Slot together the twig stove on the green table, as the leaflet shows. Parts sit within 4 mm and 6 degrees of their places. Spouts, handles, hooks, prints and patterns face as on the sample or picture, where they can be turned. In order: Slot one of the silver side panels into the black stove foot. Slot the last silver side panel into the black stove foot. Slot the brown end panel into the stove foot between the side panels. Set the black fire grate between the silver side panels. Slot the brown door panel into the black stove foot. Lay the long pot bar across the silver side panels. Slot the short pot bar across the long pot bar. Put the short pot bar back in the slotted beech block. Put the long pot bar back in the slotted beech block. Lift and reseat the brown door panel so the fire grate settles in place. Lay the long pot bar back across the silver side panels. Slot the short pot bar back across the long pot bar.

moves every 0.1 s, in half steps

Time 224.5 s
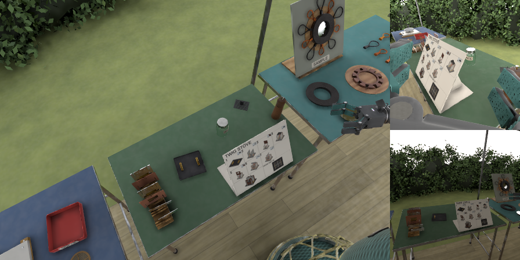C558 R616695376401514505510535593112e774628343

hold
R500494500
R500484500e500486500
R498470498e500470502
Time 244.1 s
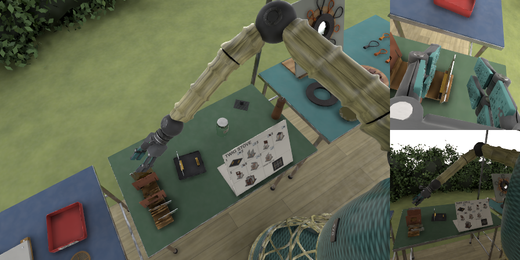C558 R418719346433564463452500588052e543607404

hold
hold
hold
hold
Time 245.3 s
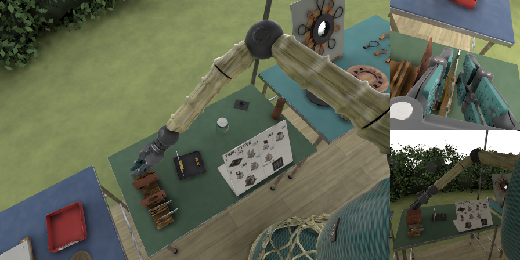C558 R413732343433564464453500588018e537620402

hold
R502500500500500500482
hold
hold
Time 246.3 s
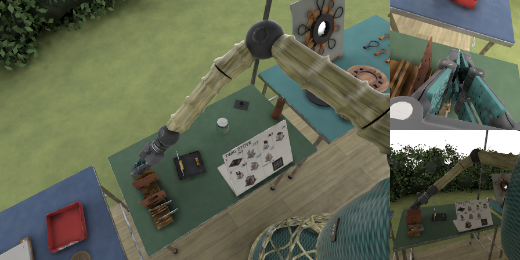C558 R413732343433565464453500588001e537620402

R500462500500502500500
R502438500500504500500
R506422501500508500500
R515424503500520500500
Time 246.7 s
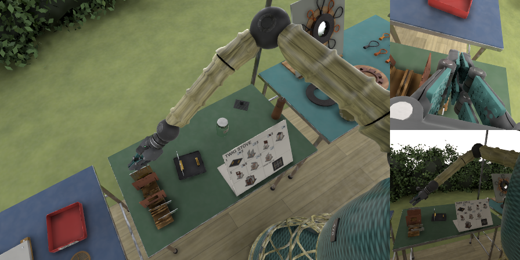C558 R414718343431564467457500590000e539609402

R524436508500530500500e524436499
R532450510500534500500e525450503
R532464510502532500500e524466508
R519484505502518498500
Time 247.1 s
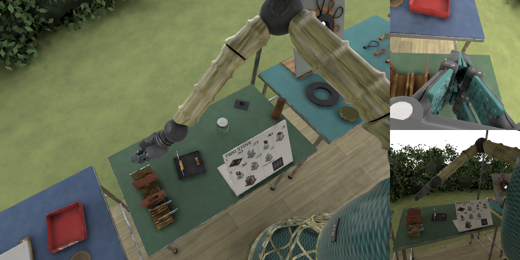C558 R420709345425564484479500598000e545599403

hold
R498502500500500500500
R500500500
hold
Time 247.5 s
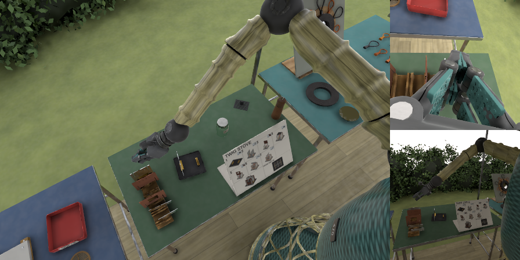C558 R420709346425564485480500598000e545598403

hold
hold
R498512500500490500540
R496524501500480500540
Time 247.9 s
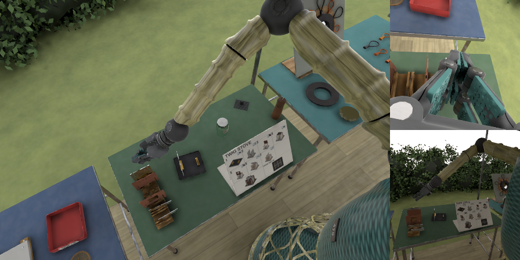C558 R420711346426565481475500597008e545599403

R494532501500474500540
R494530499500472500533
R494528499500474500500
R496524499500478500500
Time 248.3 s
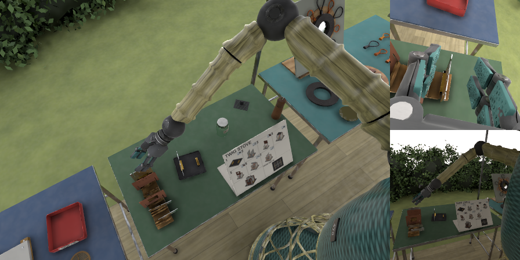C558 R419717346431565467457500590052e544604404

R498516500498486500500
hold
hold
hold
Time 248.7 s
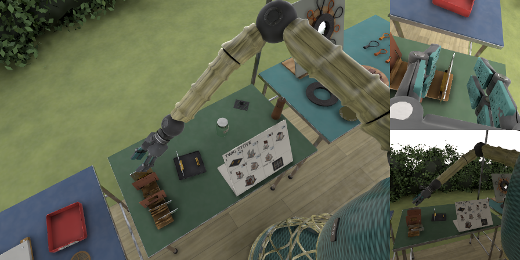C558 R419719346432564464453501588052e544607405

hold
hold
R500498498
hold
R498498498
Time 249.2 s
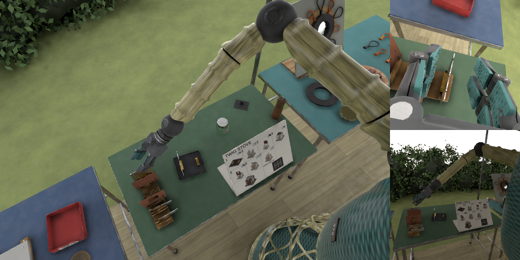C558 R419718346432564464453501588052e544607405

hold
hold
hold
R491524494502500500466
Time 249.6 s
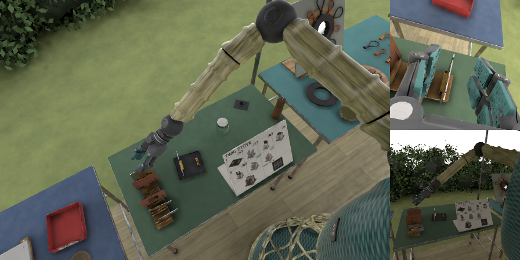C558 R418719346432564464453500588052e543607405

R479548488
R475558486
R480550490
R486534492
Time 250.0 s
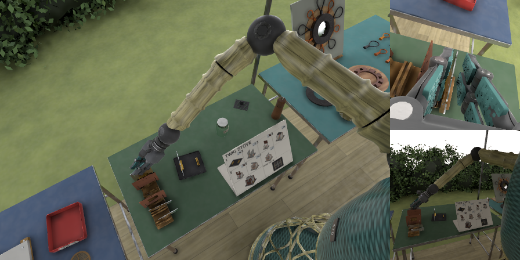C558 R413730343433565464453500588018e538616402

R491522494
R495512497
hold
hold
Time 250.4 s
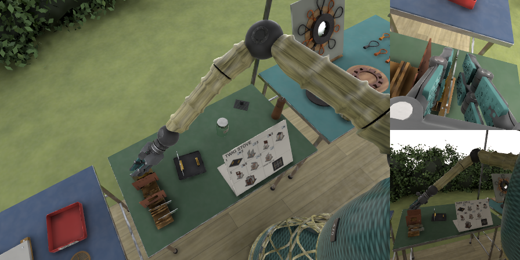C558 R412732343433565464453500588018e537619402

R502500500500500500482
R500500498
hold
hold
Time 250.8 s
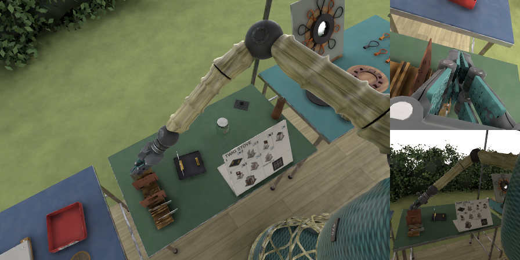C558 R412732342433565464453500588001e537619402

hold
hold
R500480500
R502458500
R509432502500506500500
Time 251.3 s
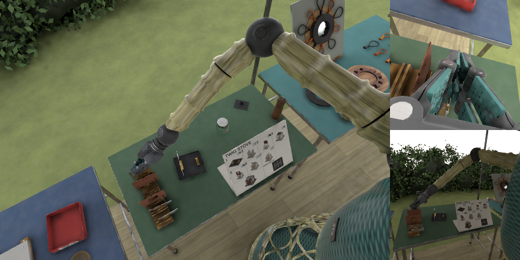C558 R412728343433565464453500588001e537616402

R517416503500514500500
R530422509500524500500
R541442513500532500500
R548460515500538500500e538466519
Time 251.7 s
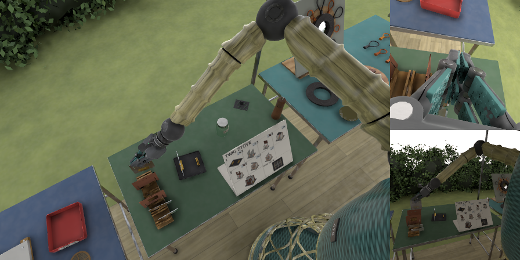C558 R419713344427564476468500595001e544603404

R550468519500540500500e534474516
R552474517500538500500
R554478516500538500500
R556482518500538500500
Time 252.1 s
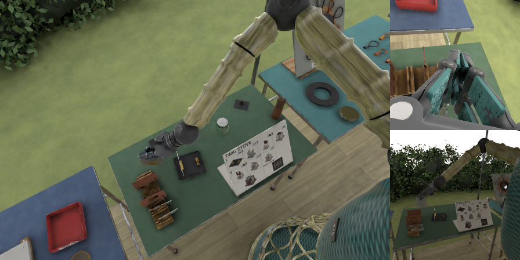C558 R430707349423564497496500600001e551598408

R556484518500540500500
R556484518500540500500
R558486517500540498500
R558488517500540498500
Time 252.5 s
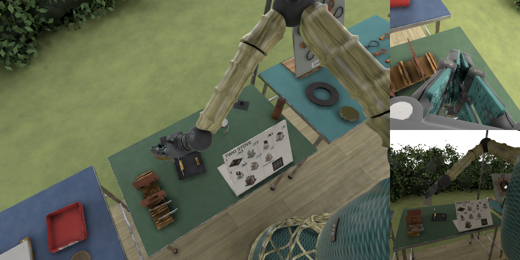C558 R442704353426564519525500597001e555597410

R558490517502540500500
R559492519502540500500e495490493
R559494519500540500500
R560498517500540500500
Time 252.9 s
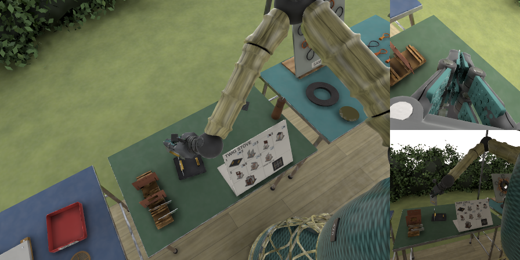C558 R455702357434564539551500586001e556595410

R561504519500540500500
R558512517502540498500
R554520516502540498500
R549532513500540500500
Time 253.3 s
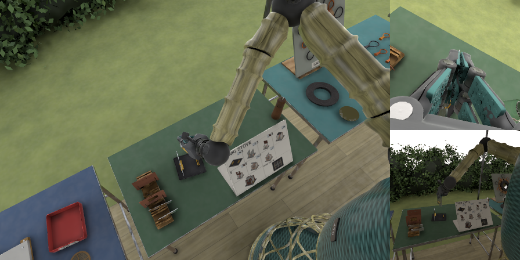C558 R467704361449565556574500568001e553597409

R545540512500540500500
R536550509500540500500
R526558507500540500500
R517572505500536500500
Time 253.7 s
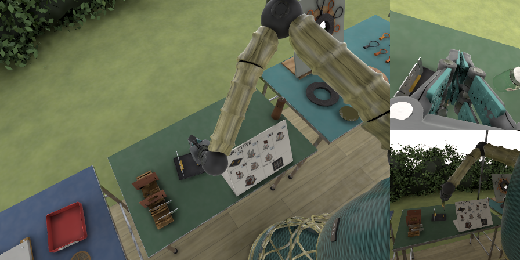C558 R475714364467565569590500544001e546607407

R511578502500530498500
R506566499500518500500
R502546498
R500522498500500500500
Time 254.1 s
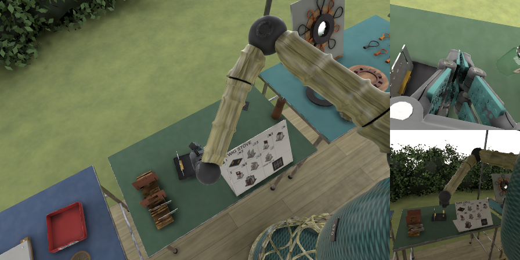C558 R476728364477565573595500530001e539618404

hold
hold
hold
R497498496
